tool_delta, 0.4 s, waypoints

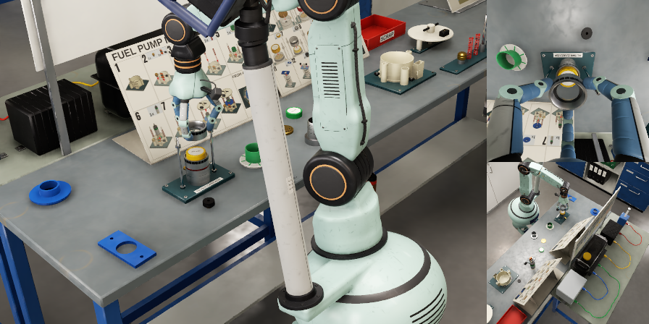R -153 755 1427, 0 100 0, -97 0 -24, 53, tips 0 -34 146, 30 17 146, -29 17 146. Base. Camera 910, -3 51 86, 100 5 0

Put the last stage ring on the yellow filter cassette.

R500500527499500500485t500508498i490494497m509495497 B500500500
